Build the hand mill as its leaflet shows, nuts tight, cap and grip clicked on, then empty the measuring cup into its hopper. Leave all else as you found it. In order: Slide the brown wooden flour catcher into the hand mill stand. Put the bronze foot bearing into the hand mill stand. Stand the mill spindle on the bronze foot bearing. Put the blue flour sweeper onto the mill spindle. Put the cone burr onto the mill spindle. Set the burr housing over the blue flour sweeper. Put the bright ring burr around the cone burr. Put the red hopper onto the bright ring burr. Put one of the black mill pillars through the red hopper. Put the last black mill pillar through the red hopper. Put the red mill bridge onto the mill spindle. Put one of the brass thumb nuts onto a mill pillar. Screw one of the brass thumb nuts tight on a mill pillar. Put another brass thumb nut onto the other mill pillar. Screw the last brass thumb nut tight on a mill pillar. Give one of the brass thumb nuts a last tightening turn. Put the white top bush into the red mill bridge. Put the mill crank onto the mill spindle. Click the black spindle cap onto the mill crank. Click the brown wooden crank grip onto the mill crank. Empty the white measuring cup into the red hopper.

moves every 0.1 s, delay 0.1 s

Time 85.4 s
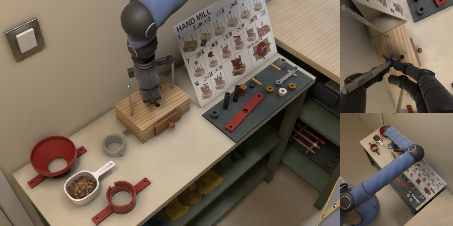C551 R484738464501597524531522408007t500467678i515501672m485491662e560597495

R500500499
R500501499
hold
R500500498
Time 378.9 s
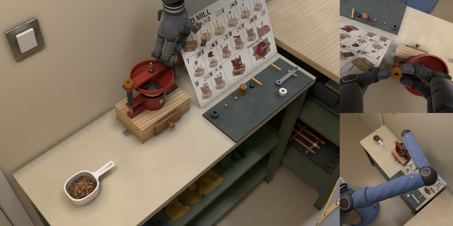C551 R503720485501600500445500417020t500476659i515518661m485518660e599593513

R501498498500520500500t500508497i500496498m500497498
R501498498500532500500t500509496i500494497m500494497e502508503
R501498497500543500500
R501498497501548500500t500509496i500493497m500493497e502511504
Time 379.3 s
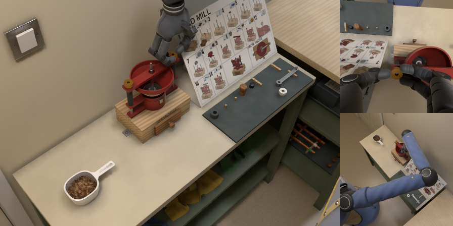C551 R503720485501600499421500438017t500478658i515517660m485518660e600595514

R501498497501549500500
R500498496500549501500e502510503
R500498496500549501500e502509503
R500498496500548500500e501510503
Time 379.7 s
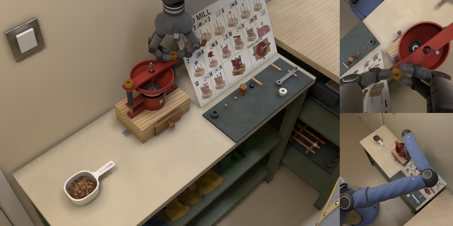C551 R503720485500600500400500506016t500478658i515517660m485518660e601599516

R500498496500548500500e500512503
R500498496501543500500e501510503
R500498497501525500500e499506501
R500498497
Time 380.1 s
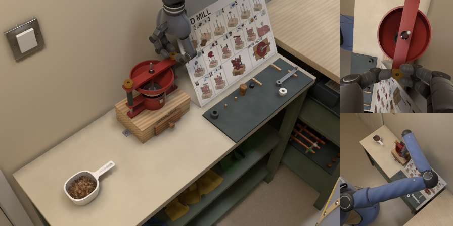C551 R503720485500600500427501569016t500479658i515517660m485518660e601603517

hold
hold
R500498499500500500500
hold
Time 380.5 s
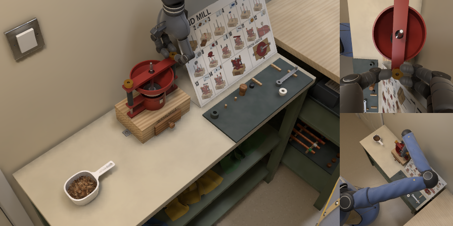C551 R503720485501600500433501574016t500479658i515517660m485518660e601603517

hold
hold
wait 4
R500499498500499500500t500506497i500494497e499498499
R500499497500497500500t500503499i500497499m500497499e499493498
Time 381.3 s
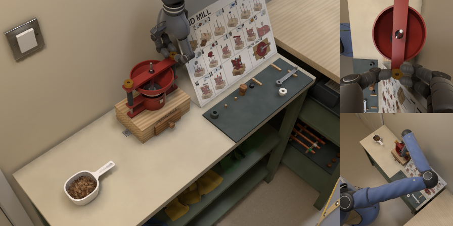C551 R503720485501600500433501574016t500479658i515517660m485518660e601603517

R500499497500495500500t500499500i500501500m500501500e498490497
R500499497500493500500t500498500i500502500m500502500e498490497
R501499497501487500500t500497500i500503500m500503500
R501499498500480500500t500496500i500504500m500504500
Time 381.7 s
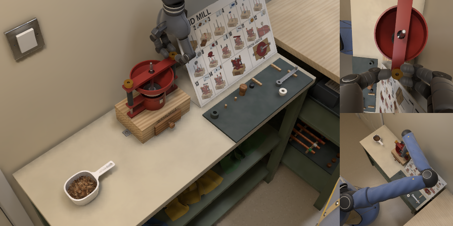C551 R503720485500600499428501569019t500477658i515519660m485519660e601599515

R500499498500468500500t500497500
R501499499500457500500t500499500m500503500e498492497
R501498499500454500500i500502500
R501497500500455500500m500501500e501499500
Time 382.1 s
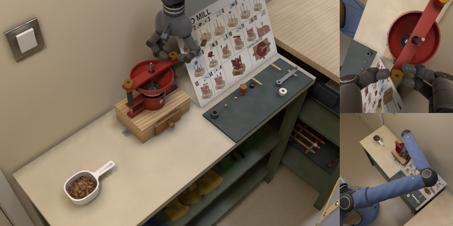C551 R503720485500600500405500530027t500474658i515522661m485523660e600596515

R501499500500455500500
R500499500500454500500
R500499500501453500500
R500498499501453500500e496491496
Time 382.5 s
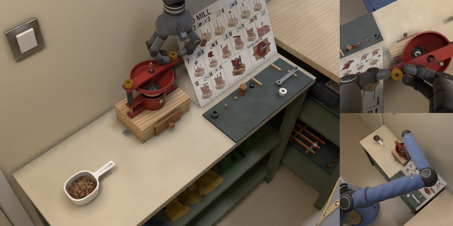C551 R503720485500600499407500463027t500474658i515524661m485524660e601595514

R499498499500452500500
R499498499500465500500
R500499499500484500500
hold
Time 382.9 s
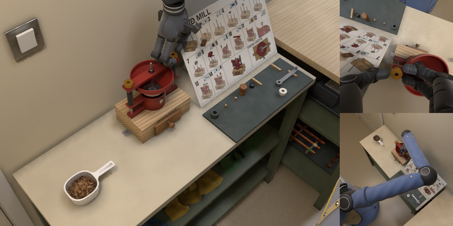C551 R503720485500600500448500414027t500474658i515524661m485524660e600591513

hold
R501498498500502500500t500505501i500494500m500495500
hold
R500498498501503500500t500505500m500495499
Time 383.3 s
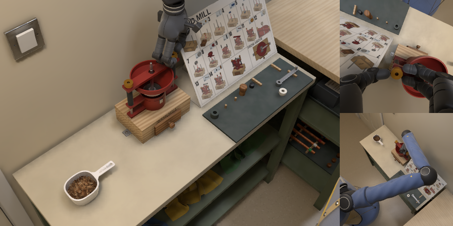C551 R503720485500600499451499413025t500475658i515523661m485524660e600591513

R500499498501505500500t500499500i500494500m500495500
R500499498500507500500t500498499i500499499m500495500e498500499
R501499498500509500500t500501499i500499499m500499500
R501499499500514500500t500506497i500497498m500498498
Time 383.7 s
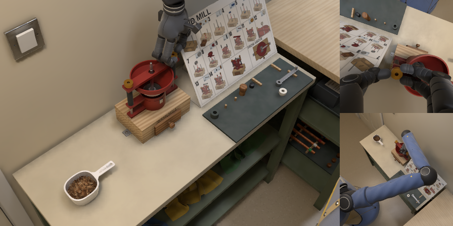C551 R503720485500600500445500417019t500476659i515517661m485518661e599591513

R501499499500521500500t500509496i500495497m500496497
R501498498500532500500t500506497i500496498m500497498
R501498497500543500500t500507497i500494498m500495498e502510504
R501498497500548500500t500508497i500493498m500494498
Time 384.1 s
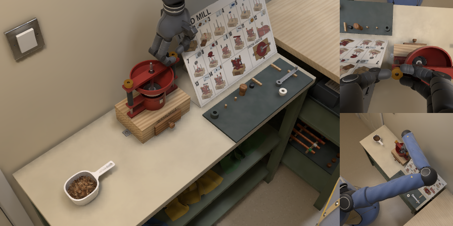C551 R503720485500600500421500439017t500478658i515517660m485518660e600593514

R501498497500548500500i500493497m500493497e501512504
R501498497500548500500
R500498496501549500500e500510503
R500498496501549500500t500508496e500511503
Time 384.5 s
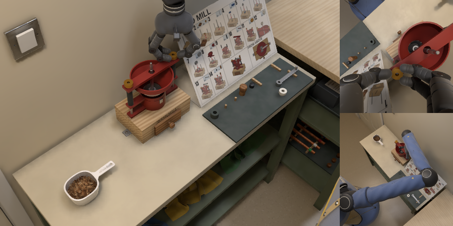C551 R503720485500600499400500506017t500479658i515517660m485518660e601597515

R500498496500548500500e500511503
R500498497500542500500e501509503
R500498497501524500500
hold
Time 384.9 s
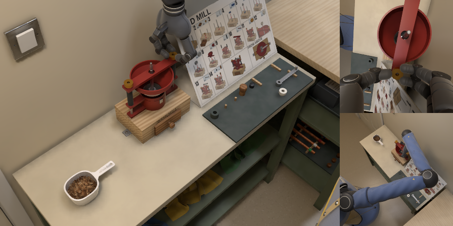C551 R503720485501600499427501569016t500479658i515517660m485518660e601601516

R500498497500501500500
hold
hold
R500498499500500500500
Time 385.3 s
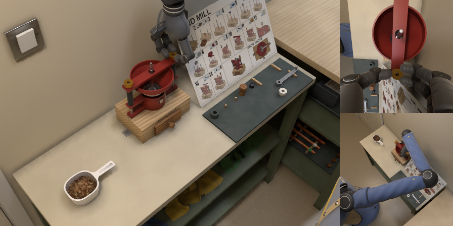C551 R503720485501600499433501574016t500479658i515517660m485518660e601601516

hold
hold
hold
R500498497501498500500t500505497i500494497m500495497
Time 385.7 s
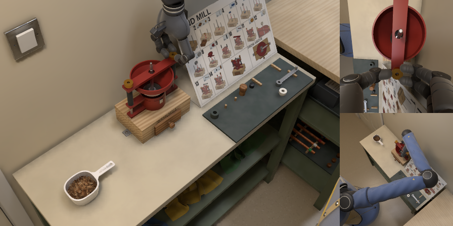C551 R503720485501600499433501574016t500479658i515517660m485518660e601601516

R500498496501497500500t500502499i500498499m500498499
R500498496500495500500t500499500i500501500m500501500
R500498497500492500500t500498500i500502500m500502500
R500498498500487500500t500496500i500503500m500502500
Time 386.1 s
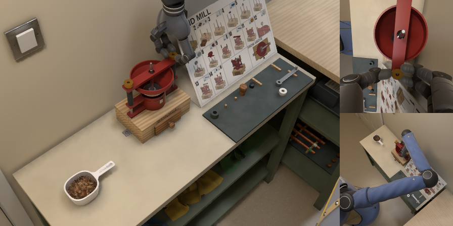C551 R503720485501600500429501570019t500478658i515519661m485520660e601601516

R500498498500480500500t500495500i500503500m500503500
R501499498500468500500t500497500i500503500e500495499
R501499499500457500500t500499500m500502499
R501498500500453500500m500502499e500492498
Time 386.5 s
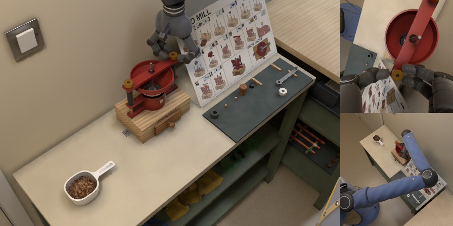C551 R503720484501600500408501539027t500474658i515522661m485523661e601600516

R501499500500452500500i500502500
R500498500500452500500i500501499e499492497
R500498500500453500500
R499498499500452500500e498492497
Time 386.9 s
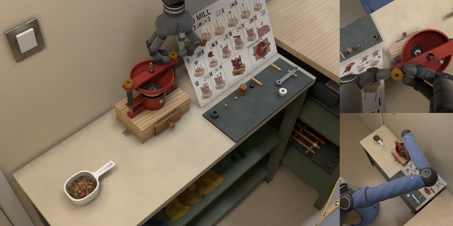C551 R503720485501600500405500468028t500474658i515524660m485525660e600596514

R500498500500452500500m500499500
R500498499500454500500e497491496
R500499499500468500500
hold
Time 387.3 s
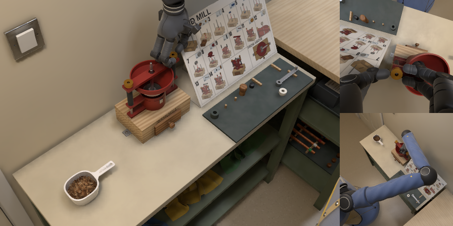C551 R503720485501600499447500415028t500474658i515524660m485524660e600591513

hold
hold
Rt500505500i500495500m500496500
R500498498501502500500
R500498498501504500500i500495500m500496500
